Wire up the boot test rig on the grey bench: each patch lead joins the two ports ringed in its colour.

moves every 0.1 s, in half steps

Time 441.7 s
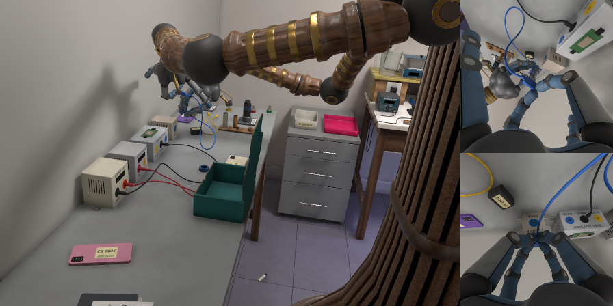C525 R463638644440580499434451443010t500492678i510502679m500522679r481498677e605601623 L457606611506578563452557434002t500513664i634500667m500491660r367500668e490546468

R502504495t500507496i487498493m500486494r509502496 L501498508
L500498500t500496497i501500499
Ri487498492m500486493 L502498499503500501500
hold
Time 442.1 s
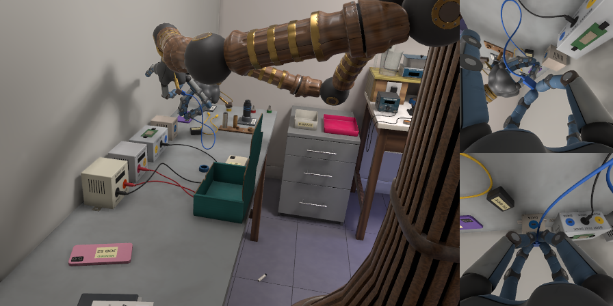C525 R463639644441580500434451443011t500492678i510502679m500522680r481498677e605601622 L456606612505577563451557434001t500513664i634500667m500491660r367500668e490546470

Rt500508495 Li499500500
hold
hold
R500496496
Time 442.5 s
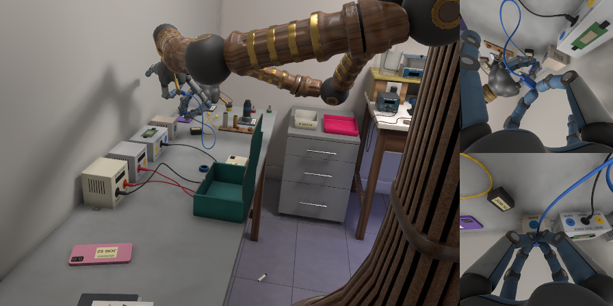C525 R463639644441580500434451443010t500492678i510501679m500522679r481498677e605601622 L456606613505577564451558435001t500513664i633500667m500491660r367500668e490546470

R499496492 L502496495
hold
hold
hold
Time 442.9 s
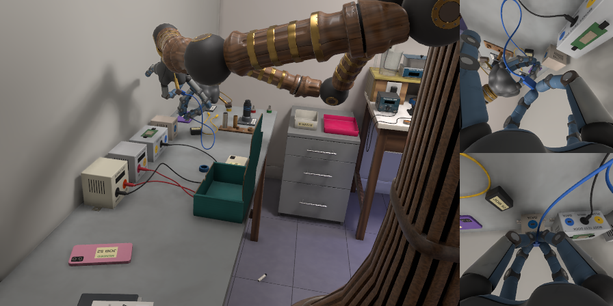C525 R462639643441580500434451443010t500491678i510502679m500521679r481498677e605601622 L456606612505577564451558435001t500513664i633500667m500491660r367500668e490546469

R503516497506500500500
R502534495511502500500
R500548496t500509495i485498491m500485492r511502494
R499554498i486498492m500486493r510502495
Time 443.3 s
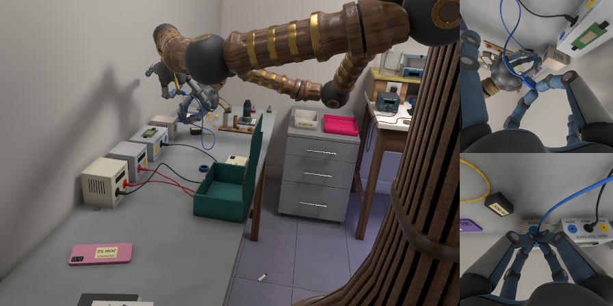C525 R462645643441580504433454442010t500491678i510502679m500521679r481497677e605604619 L456605612505577564451558435001t500513664i633500667m500491660r367500668e490546469

R497554499502500499500
R497544499i485498491m500485492
R497526499
R499512498i487499492m500486492
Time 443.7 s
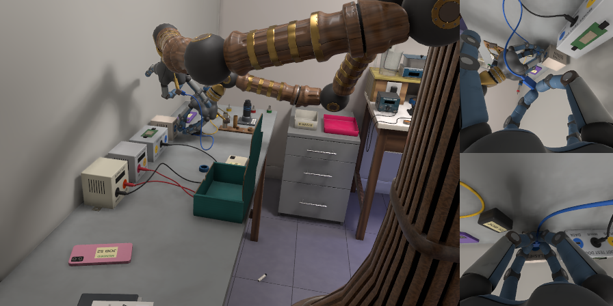C525 R461656644441581504433454441010t500492678i510501679m500521679r481497677e604606616 L456606612505577564451558435001t500513664i633500667m500491660r367500668e490546469

R497502499m500486493
R497498497
R495496498
R496496500
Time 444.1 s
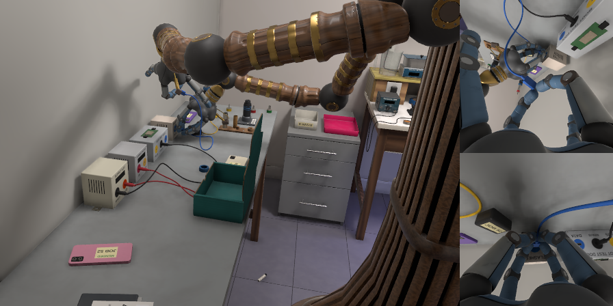C525 R460656644441581504433454441010t500492678i510501679m501521679r481497677e603605616 L456605612505577564451558435001t500513664i633500667m500491660r367500668e490546469

Ri486499492m499486492
Rt500510495i484499491m499484492r512503494 L501498497
Rt500511493i482499489m499482490r514503492
Rt500512493m499482490r515503492
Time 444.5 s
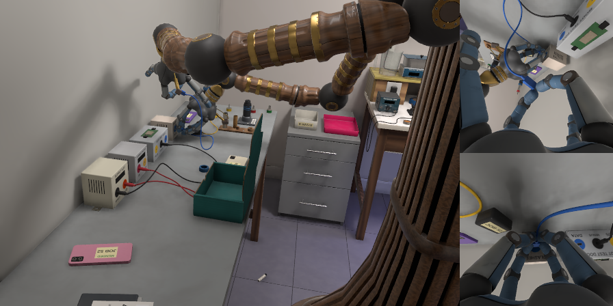C525 R460656644441581504433454441010t500492679i509500679m501521679r481497677e603605617 L456606612505577564451558435001t500513664i633500667m500491660r367500668e490546470

hold
hold
R501496497
R506496498
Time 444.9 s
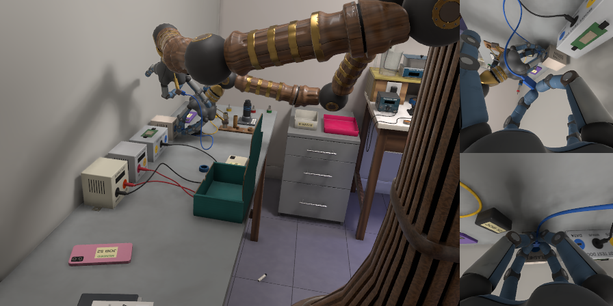C525 R460656644441581504433454441009t500492678i509501679m501521679r481497677e603605616 L456606612505577564451558435001t500513664i633500667m500491660r367500668e490546470

R506496500
Rt500508496i487499493m499487494r509503496
R502498499m499487493
R500498500
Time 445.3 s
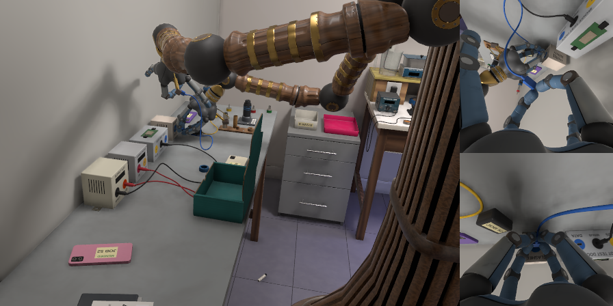C525 R460656644441581504433454441010t500492679i509501679m500521679r481498677e604605616 L456606612505577564451558435001t500513664i633500667m500491660r367500668e490546469

R496496500t500508495i487499492e489490515
R494496500
hold
Rt500510494i485499491m499485492r512503494
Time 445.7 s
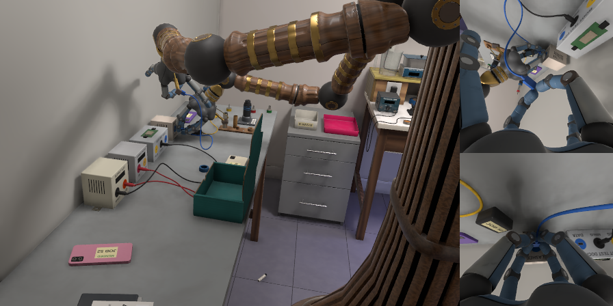C525 R460656644441581504433454441010t500492678i509501679m501521679r481497677e603605618 L456605612505577564451558435001t500513664i633500667m500491660r367500668e490546470

Rt500511494i483499490m499483491r513503493
Rt500512493i482499489m499481490r515503492
hold
R497496499
R496496500
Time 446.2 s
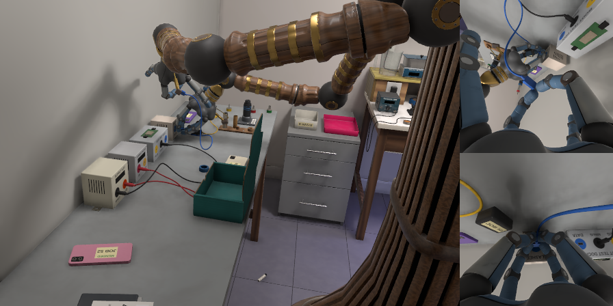C525 R460656644441581504433454441009t500492678i509501679m501521679r481497677e603604618 L456605612505577564451558435001t500513664i633500667m500491660r367500668e490546470

R494496500
R491494499
R491494499
R492496501
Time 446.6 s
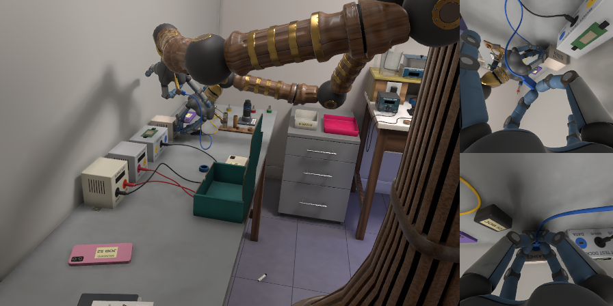C525 R459656645442581504433455441009t500492679i510501679m501521679r482497677e602604619 L456605612505577564451558435001t500513664i633500667m500491660r367500668e490546470

R496498500
R497500499
R499498498
R501496497
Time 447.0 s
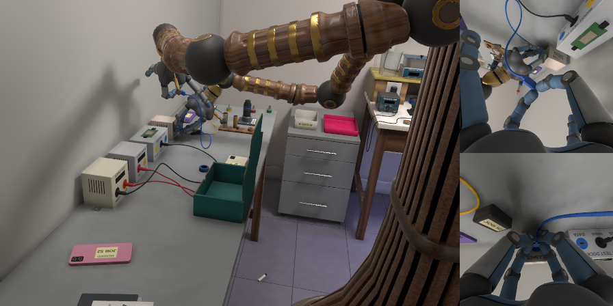C525 R458656645441581504433454441009t500492678i509500679m501521679r482497677e602604619 L456605612505577564451558435001t500513664i633500667m500491660r367500668e490546470

hold
hold
hold
hold
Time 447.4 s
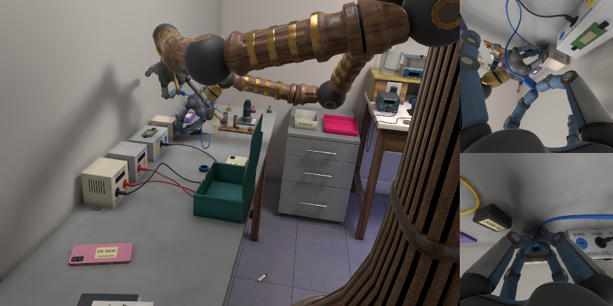C525 R458656645441581504433454441009t500492678i509501679m501521679r482497677e602604618 L456606612505577564451558435001t500513664i633500667m500492660r367500668e490546469

hold
hold
hold
hold
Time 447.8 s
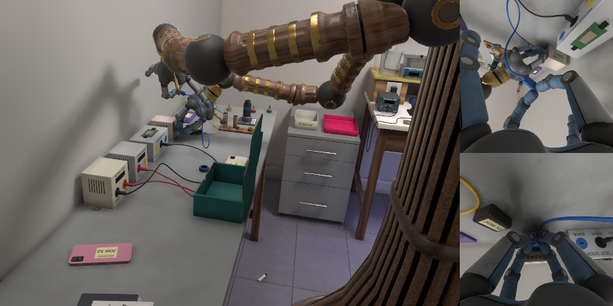C525 R458656645441581504433454441009t500492679i509501679m501521679r482497677e602604618 L456606612505577564451558435001t500513664i633500667m500491660r367500668e490546469

R502498499
hold
Rt500511493i483498489m499483491r513503493
Rt500508495i487499492m499487493r509503495
